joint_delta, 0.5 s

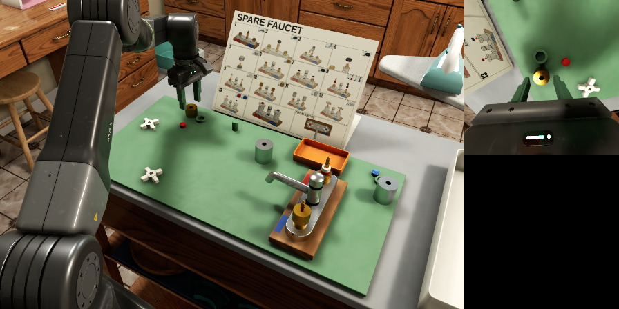R joints -29 69 40 0 71 127, 713 283 60, 0 0 -100, -99 14 0, 48. Torso joints 491. Base. Camera -39 -360 715, 63 41 -66, 55 -84 0

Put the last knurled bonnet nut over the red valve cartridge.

R501499502500498499500 B500500500
